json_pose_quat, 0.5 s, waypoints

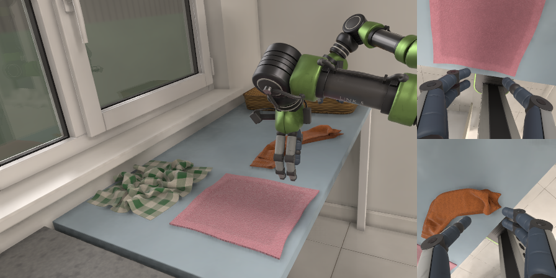R 387 -359 909, 7 5 -100, -76 -64 -9, 54, tips 0 -36 146, 12 35 147, -12 35 146. L 349 152 898, 0 0 -100, 8 -100 0, 56, tips 0 37 146, 12 -36 146, -12 -36 147. Base. Camera 120 792 1231, 53 -77 -35, -84 -53 -12
{"right": {"position": [0.387, -0.359, 0.909], "rotation": [0.040, -0.906, 0.422, -0.022], "gripper": 0.054, "thumb": [0.000, -0.036, 0.146], "index": [0.012, 0.035, 0.147], "middle": [-0.012, 0.035, 0.146]}, "left": {"position": [0.349, 0.152, 0.898], "rotation": [0.000, 0.999, 0.038, 0.000], "gripper": 0.056, "thumb": [0.000, 0.037, 0.146], "index": [0.012, -0.036, 0.146], "middle": [-0.012, -0.036, 0.147]}, "base": [0.000, 0.000, 0.000]}

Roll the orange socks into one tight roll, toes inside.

{"right": {"position": [0.389, -0.363, 0.907], "rotation": [0.042, -0.906, 0.422, -0.019]}, "left": {"position": [0.352, 0.148, 0.897], "rotation": [-0.002, 0.999, 0.038, -0.001]}, "base": [-0.006, 0.010, 0.000]}
